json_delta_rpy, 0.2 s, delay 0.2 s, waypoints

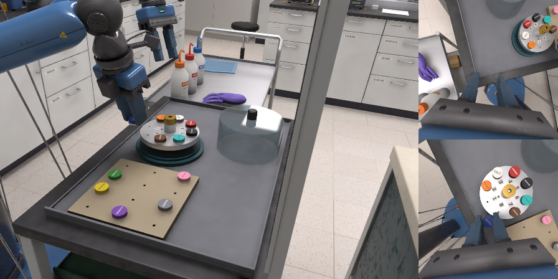R 422 -121 98, 15 26 -95, 87 -50 0, 23. L 449 133 158, 27 -21 -94, -62 -78 0, 40. Base. Camera 591 -760 417, -1 87 -50, 100 5 6

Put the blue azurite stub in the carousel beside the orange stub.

{"right": {"position": {"x": 24.0, "y": 35.2, "z": -8.2}, "rotation": {"roll": 0.5, "pitch": -0.1, "yaw": 3.5}, "grip": 0.19}, "left": {"position": {"x": 0.8, "y": 0.2, "z": -0.7}, "rotation": {"roll": 0.2, "pitch": 0.1, "yaw": -0.6}}, "base": {"forward": 0.2, "left": 0.4, "turn_left": 0.0}}
